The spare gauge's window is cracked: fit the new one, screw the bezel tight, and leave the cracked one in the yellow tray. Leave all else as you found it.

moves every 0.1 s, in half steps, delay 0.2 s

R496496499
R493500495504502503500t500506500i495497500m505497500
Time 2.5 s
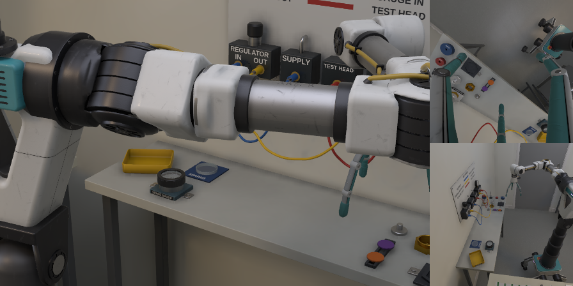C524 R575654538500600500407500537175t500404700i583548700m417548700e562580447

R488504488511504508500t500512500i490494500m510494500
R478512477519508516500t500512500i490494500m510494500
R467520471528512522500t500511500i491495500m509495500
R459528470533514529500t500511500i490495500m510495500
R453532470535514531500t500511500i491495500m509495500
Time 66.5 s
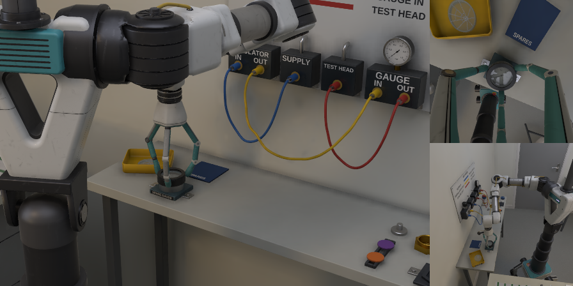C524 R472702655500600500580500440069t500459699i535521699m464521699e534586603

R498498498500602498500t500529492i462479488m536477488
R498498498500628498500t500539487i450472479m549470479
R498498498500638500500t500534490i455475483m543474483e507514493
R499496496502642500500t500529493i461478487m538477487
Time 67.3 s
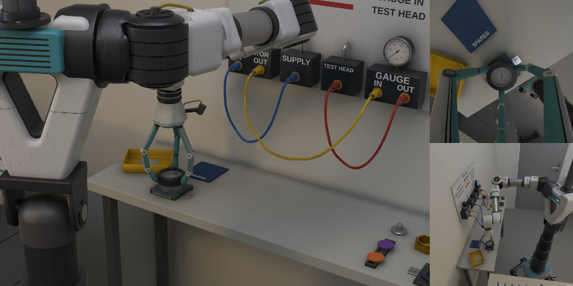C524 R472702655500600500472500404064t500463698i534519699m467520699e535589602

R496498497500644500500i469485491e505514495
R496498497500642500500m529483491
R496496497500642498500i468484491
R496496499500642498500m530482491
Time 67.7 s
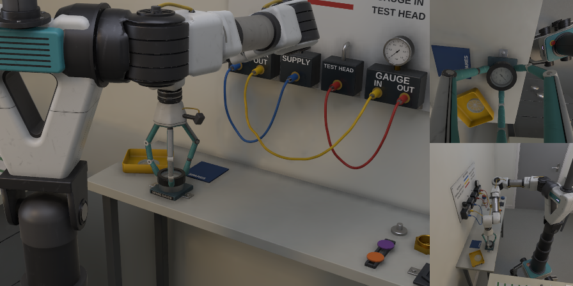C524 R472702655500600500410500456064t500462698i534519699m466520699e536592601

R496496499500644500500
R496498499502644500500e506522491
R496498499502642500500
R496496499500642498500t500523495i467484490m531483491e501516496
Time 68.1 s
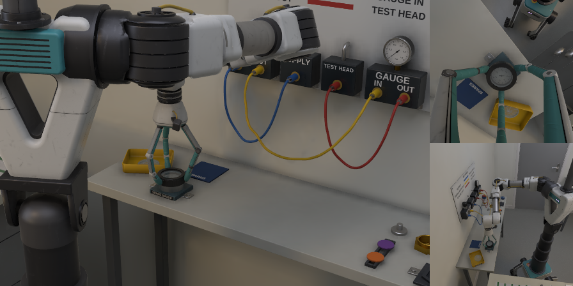C524 R472702655500600500406500535064t500462698i534519699m466519699e536595600

R496498499500642500500
R496498501500642500500
R498496500500644500500e503520493
R498498500500644500500
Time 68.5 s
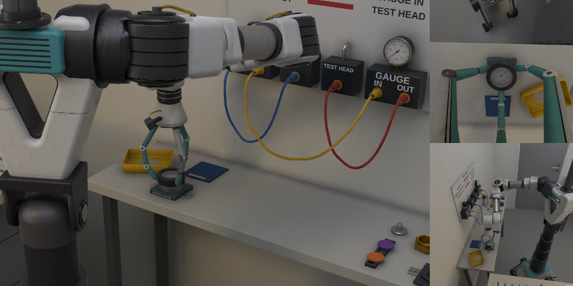C524 R472702655500600500462500593064t500462698i533519699m466519699e537598599

R498498500500644500500
R498498500500642500500e504520491
R498498500500642500500
R498496500500642500500
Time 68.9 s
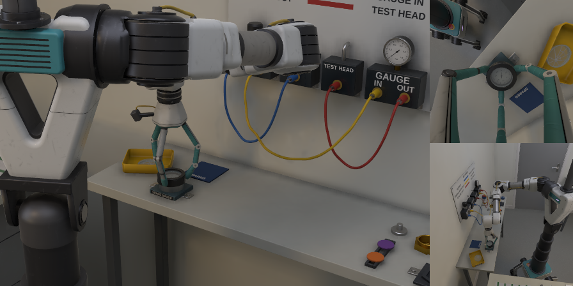C524 R471702655500600500542500591064t500462698i533519699m466519699e537602598

R498498500500642500500e504524489
R498498500500642500500
R498498498500636500500e502518492
R498498498500598500500
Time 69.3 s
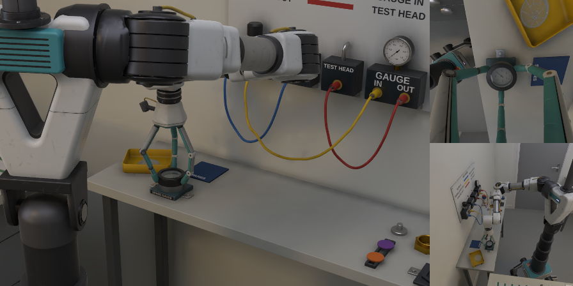C524 R471703655500600500595500531064t500463698i533520699m466520699e538606596

hold
R498498498500518500500i468484491m532484491
hold
hold
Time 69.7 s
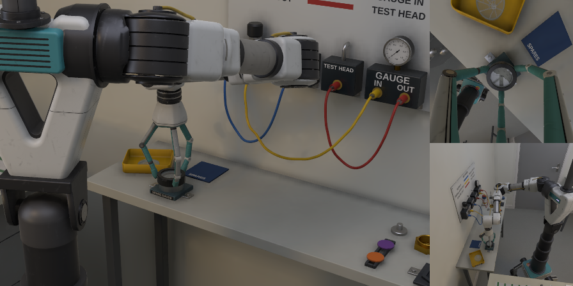C524 R471703655500600500598500479064t500463698i533520699m466520699e538608595

hold
Rt500511498i483492497m516492497
R498496498500498500500t500501500i500500501m500500501
R498498498500488500500t500499500i501500500m499500500
R498498498500472500500t500499500i501501500m499501500
R498498498500434500500t500498500i501501500m499501500
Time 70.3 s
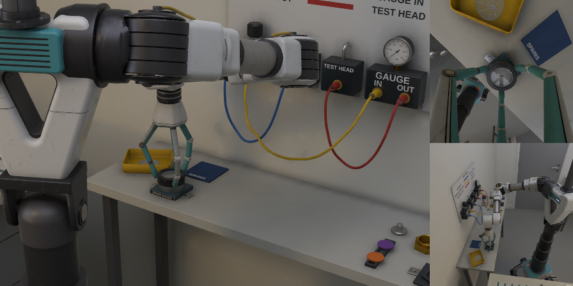C524 R471702655500600500598500479067t500461699i535520700m465521700e538609595

R498498498500398500500t500498500i502501500m498502500e503480505
R498498500502372500500t500497500
R498496500502360500500
R498496498500358500500i501501500e501476506
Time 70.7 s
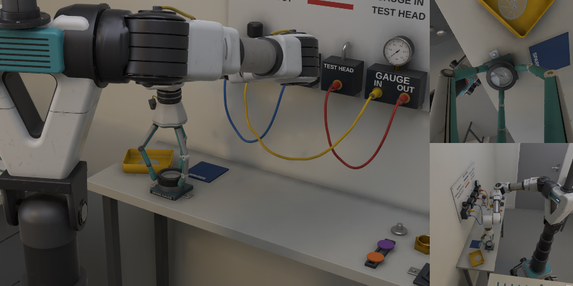C524 R472703655500600500598500519072t500458699i537521699m463522700e538607596

R498496498500358500500t500499501
R496498499500358500500t500499501m499500500
R496498497500358500500i501500500e498478508
R498498500500356500500
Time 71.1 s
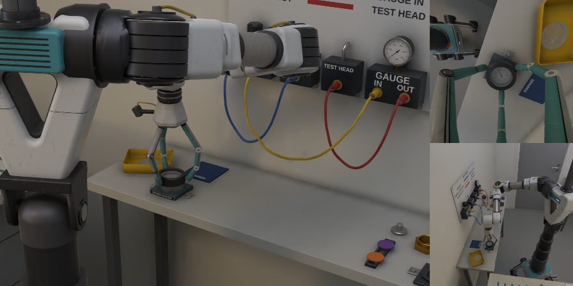C524 R472702655500600500554500584075t500456699i538522699m462522699e538603597

R498498498500356498500
R498498498500358498500e499478506
R496498497500358500500
R498496498500358500500
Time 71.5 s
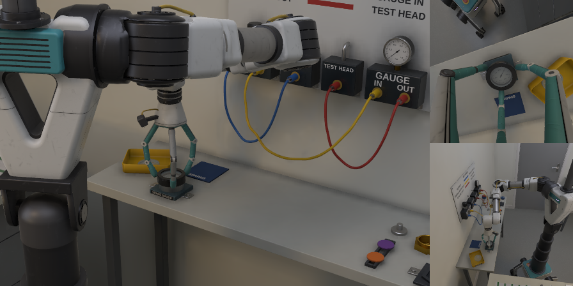C524 R472703655500600500474500597076t500456699i538522699m462522699e537600598

R496496499500358500500e494480509
R498498498500358498500
R498498500500358498500
R498498498500358500500e497482506
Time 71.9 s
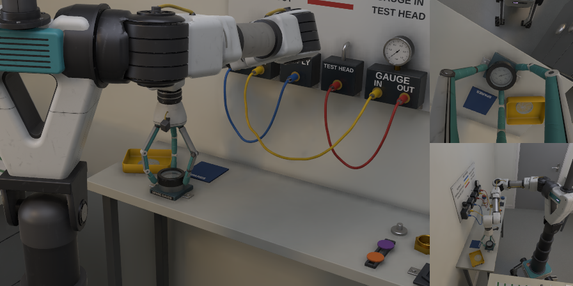C524 R472703655500600500412500547076t500456699i538522699m462522699e537597599

R498498498500356500500
R498496498500356500500
R496498497500356500500e495482507
R496496499500358498500
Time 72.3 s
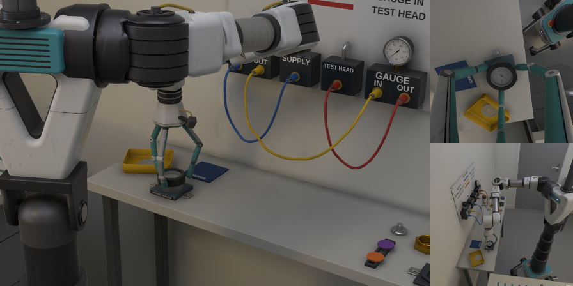C524 R472702655500600500405500468076t500456699i538522699m461522699e536593601

R498498500500358498500
R498498498500358500500e497482504
R498498498500358500500
R498496500500358500500
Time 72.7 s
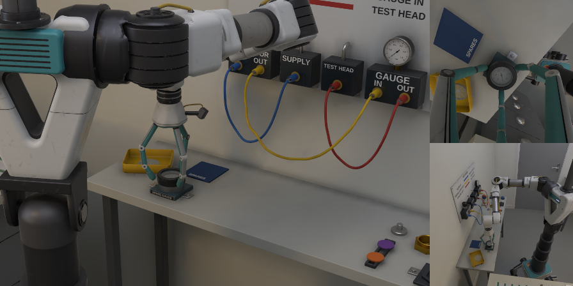C524 R471703655500600500460500409076t500456699i538522699m461522699e535590602

R498498498500358500500e495484505
R498498498500358500500
R498496498500364500500
R498498498500402500500
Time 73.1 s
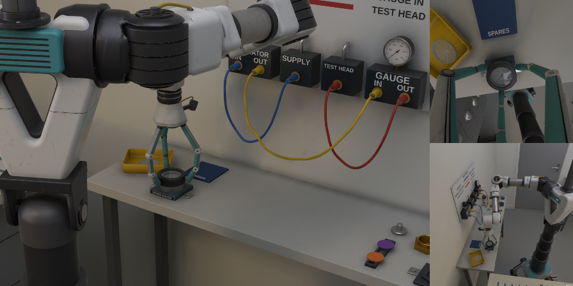C524 R472703655500600500539500408076t500456699i538522699m461522699e534588603

hold
hold
hold
hold
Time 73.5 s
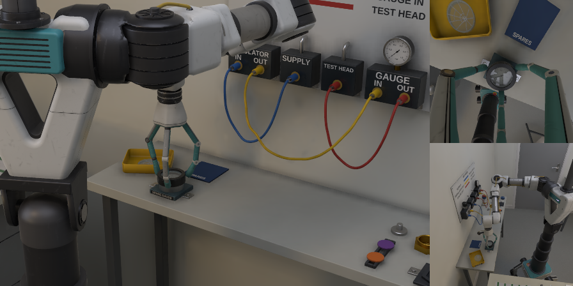C524 R472702655500600500580500440076t500456699i538522699m461522699e534586603

Rt500503500i498499500m502499500
R496498497500502498500t500505500i496498500m504497500
R496498497500512498500t500505500
R496498497500528500500t500504500i496498500m504497500
R498498498500566500500t500514497i482490496m518490496e502504498
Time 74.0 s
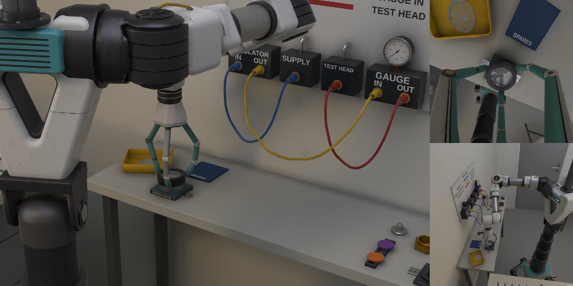C524 R472702655500600500580500440070t500459700i536521699m464521699e534586603

R498498498500602500500t500530492i462479488m536479488
R498498498500628500500t500539488i451472481m547473481
R498496498500640500500t500534490i456475484m542475484e507514493
R498496498500642500500t500530492i461477487m537477487
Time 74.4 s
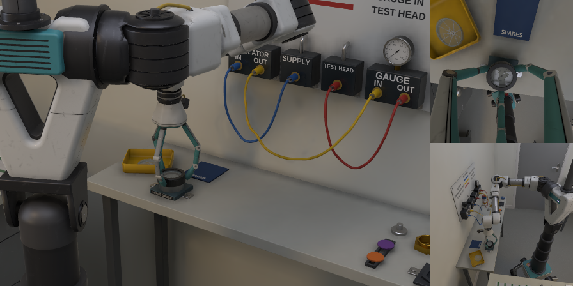C524 R471703655500600500551500414064t500462699i534520699m467519699e534586603

R498496498500644498500t500526493i466479489m533480489
R498496498500642498500t500524494i468480490m531482490
R498496498502642500500t500523495i469481491m530482491e510516490
R498496498502642500500
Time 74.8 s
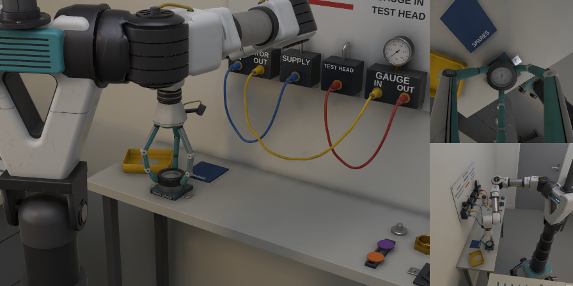C524 R472703655500600500472500404064t500462698i534520699m467519699e534589602

R498496498502644500500t500525494i467481490
R496496497500644500500i468481490e503518496
R496496497500644500500
R496496497500642500500
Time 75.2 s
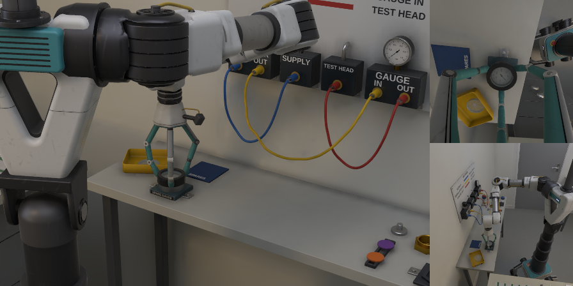C524 R472703655500600500411500455064t500462698i534520699m467519699e536592601

R496496497500642500500e505516493
R496496497500642500500
R496496499500642498500i468480490m532482491
R496496499500642498500
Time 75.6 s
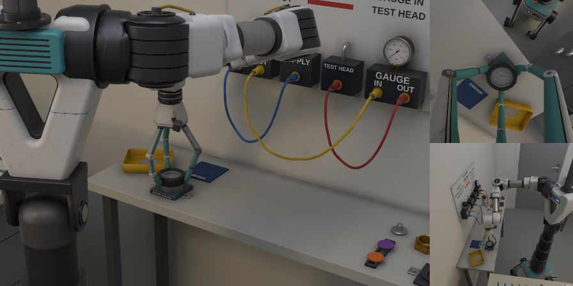C524 R472703655500600500406500535064t500462698i534520699m467519699e537595600

R496496499500644500500e503520493
R496498499500644500500
R496496499500644500500
R496496499500642500500e503520493
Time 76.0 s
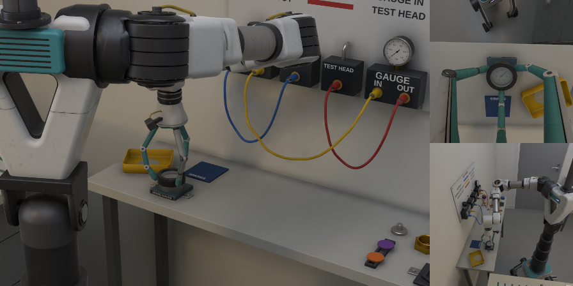C524 R472703655500600500462500593064t500462698i534519699m467519699e537599599

R496496499500642500500
R496496499500642500500
R496496499500642500500e502520492
R498496502500642500500
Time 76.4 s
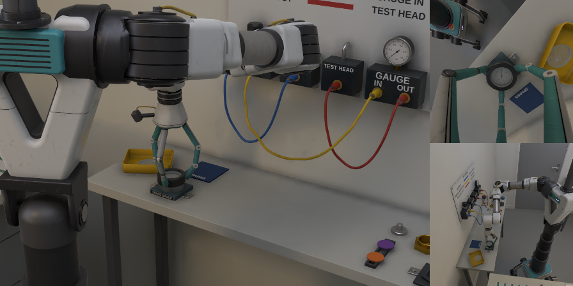C524 R472703655500600500542500591064t500462698i534520699m467519699e538602598

R498498502500644500500
R498498500500644500500e502522492
R498498500500636500500
R498496500500596500500
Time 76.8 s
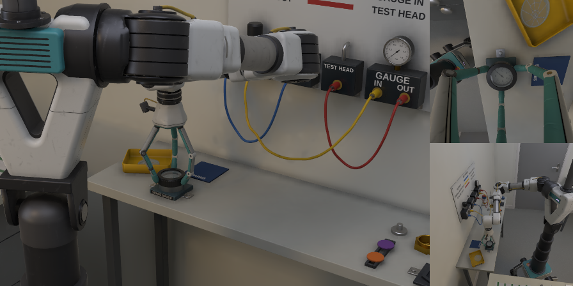C524 R471703655500600500595500531064t500462698i534520699m467519699e538606596

R498496500500552500500
Rt500524495m530482491
hold
hold
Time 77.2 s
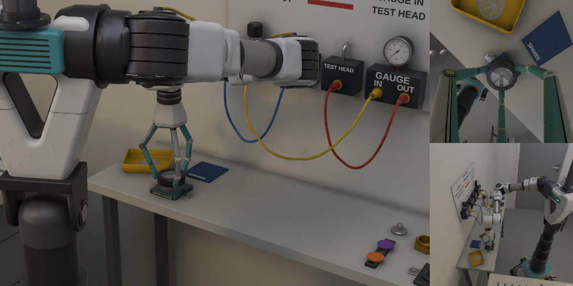C524 R471703655500600500598500479064t500462698i534520699m467520699e538609595

hold
Rt500512498i484490497m516491497
R498496500500498500500t500501500i500500501m500500501
R498498500500488500500t500499500i501500500m499500500
R498498500500472500500t500499500i501500500m499501500
R498498498500436500500t500498499i502500499m499501499
R498498498500400500500t500498500i502501500e504482503
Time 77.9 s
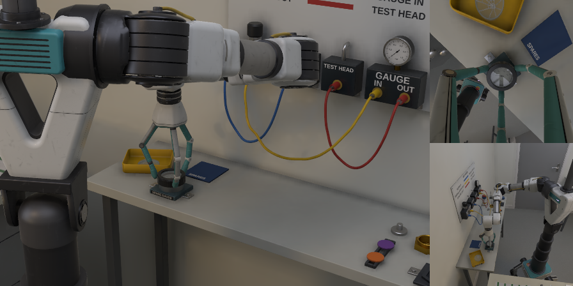C524 R471703655500600500598500480068t500461699i535521700m464520700e537609595

R498498498500376500500t500497500m499502500
R498498498500366500500i501501500e503472507
R498498498500364500500
R496498497500362500500t500499501i501500500m499500500
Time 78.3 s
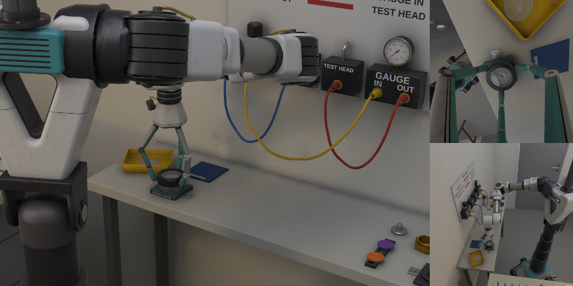C524 R472703655500600500596500527072t500458699i537522699m463521699e538607596

R496496497500362500500t500499501e501480504
R498498498500362500500m499500500
R498496500500362500500e498474508
R498498498500362500500
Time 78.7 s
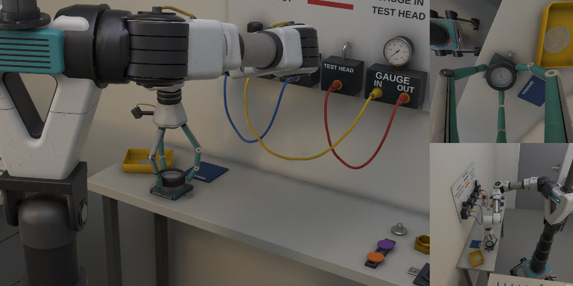C524 R472703655500600500548500588075t500456699i538522699m462522699e537603597

R498498500500362500500
R496498497500362500500e497480507
R498498498500362498500
R498496500500362498500
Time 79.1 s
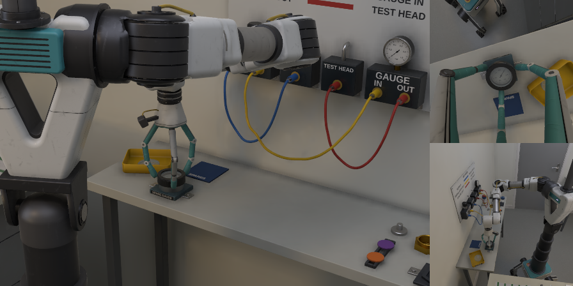C524 R472703655500600500471500596075t500456699i538522699m462522699e537599599

R498498498500362500500e497478507
R498498498500362500500
R498498498500362500500
R498498498500362500500
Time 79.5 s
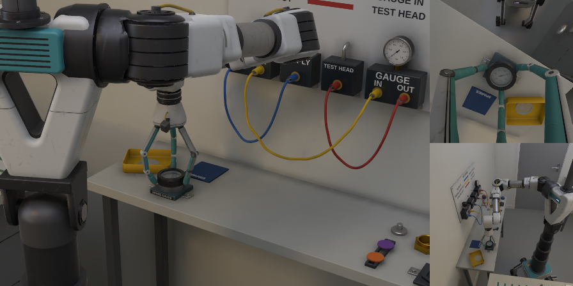C524 R472703655500600500411500546075t500456699i538522699m462522699e536596600

R498496498500362498500e495482507
R498498500500364498500
R496496499500362500500
R496498497500362500500e497484504
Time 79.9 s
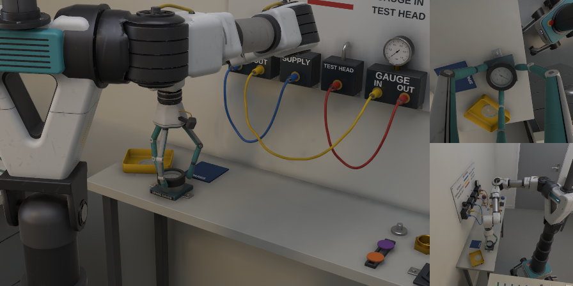C524 R472703655500600500405500469075t500456699i538522699m462522699e536593601

R498498498500362500500
R498498498500362500500
R498498500500362498500e497484504
R498496500500370500500
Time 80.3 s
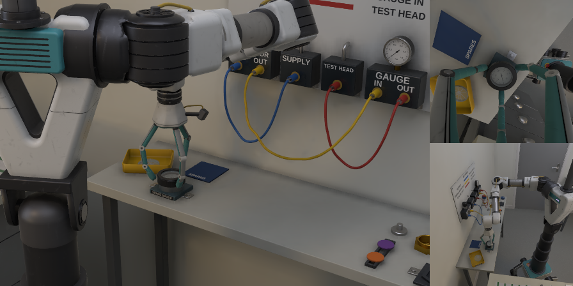C524 R472703655500600500455500410075t500456699i538522699m462522699e535590602

R498498498500406500500
hold
hold
hold
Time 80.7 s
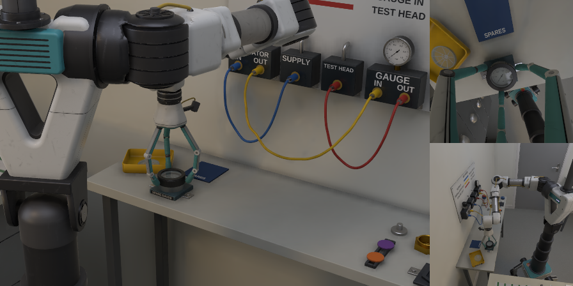C524 R472703655500600500527500404075t500456699i538522699m462522699e534588603

hold
Rt500503500i498499500m502499500
Rt500505500i496498500m507496500
Rt500505500m504497500
R498498498500504500500t500505500i496498500m500500501
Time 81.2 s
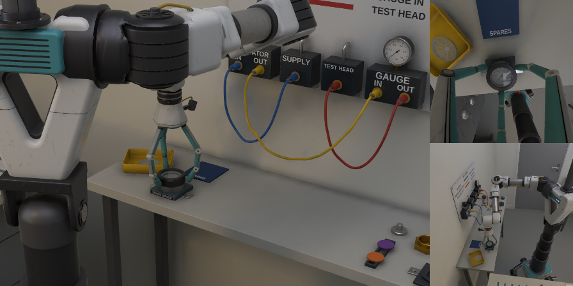C524 R472703655500600500534500406075t500456699i538522699m462522699e534588603

R498498498500514498500t500507499i492495499m508495499
R498498498500530498500t500522495i472484493m530483492
R496498497500562500500t500537489i455474483m548473482e500504500
R498498498500594500500t500542486i449471478m553470477
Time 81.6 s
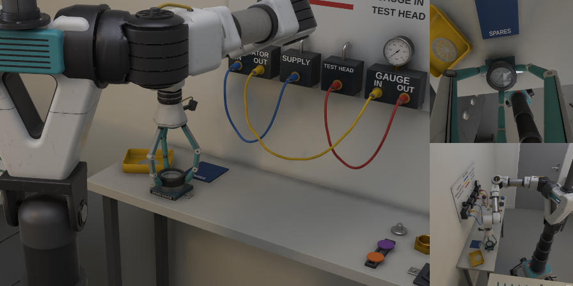C524 R472703655500600500532500405067t500461700i535520699m465521700e534588603

R498496498500618500500i448472478m551470477
R498496498500628500500t500540487m551469477
R497496495502630500500e505516495
R497496495502632500500
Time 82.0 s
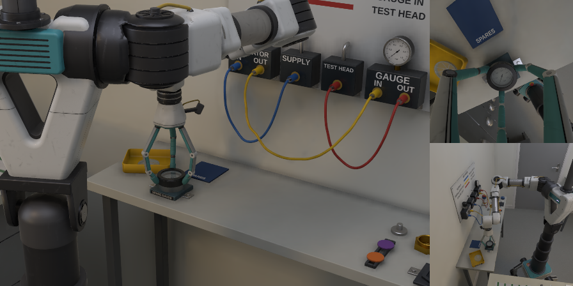C524 R472703656500600500487500401063t500464698i534519699m467520699e534589603

R497496495502632500500
R496496497500632500500e508516491
R494496497500630500500
R494496497500630498500i448473478
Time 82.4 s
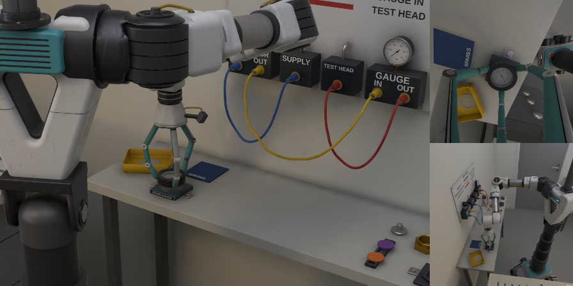C524 R472703655500600500423500437063t500464698i534519699m467520699e536592601

R494496497500630498500e503516494
R494496499500630500500
R494496499502630500500
R496496499502632500500e505518493
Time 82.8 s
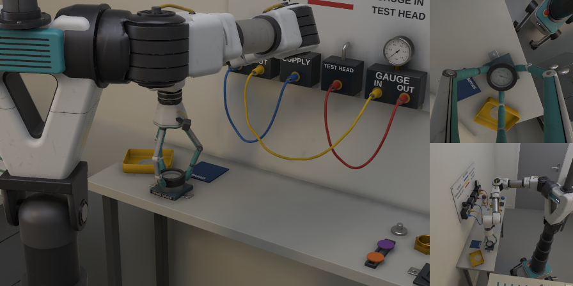C524 R472703655500600500400500507063t500463698i533519699m466520699e536595600

R496496499500632498500
R496496501500630500500
R496496501500620500500
R496496501500608500500e501514496
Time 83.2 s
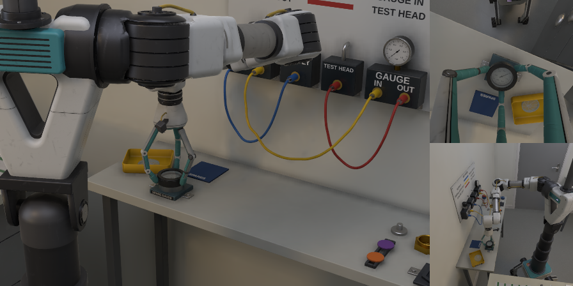C524 R472703655500600500432500573063t500464698i534519699m467520699e537597599

R496496501500588500500t500539488i447474478
R496496501500570500500
R496496501500560500500
R498496502500556500500
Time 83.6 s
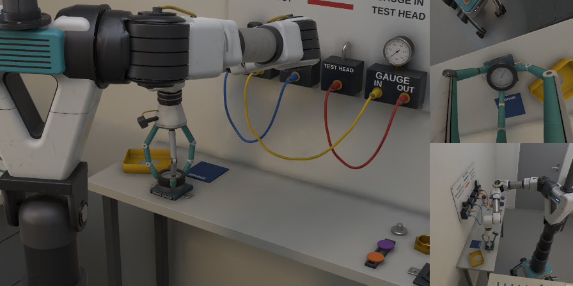C524 R472703655500600500489500599063t500464698i534519699m467520699e537600598

R498496502500556500500
R498496502500556500500
R498496502500556500500i445475478e500504498
R498496502500556500500
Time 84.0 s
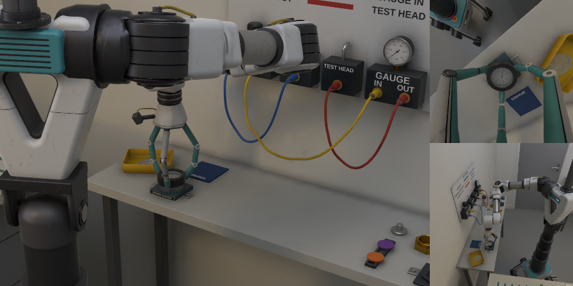C524 R472703655500600500523500597063t500464698i534519699m467521699e537602598

R498496502500556500500i445477478m550467477
R497496504500554500500
R497496504500544500500i444479478m548466477
R497496504500534500500
